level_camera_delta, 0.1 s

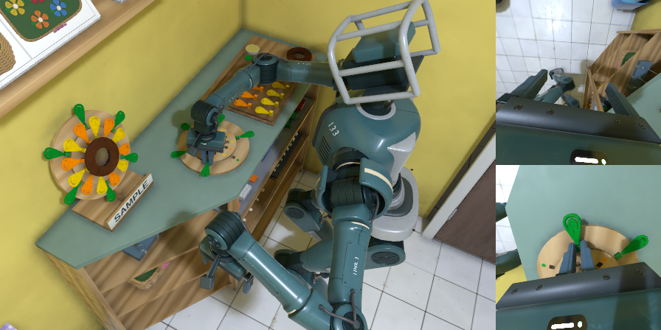R -103 1003 822, 0 100 -1, -99 0 15, 10. L -27 905 399, 0 100 1, -80 0 60, 110. Base. Camera 1840, 2 78 63, 100 -3 0

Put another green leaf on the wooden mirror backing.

R500505500500500500490 B500500500
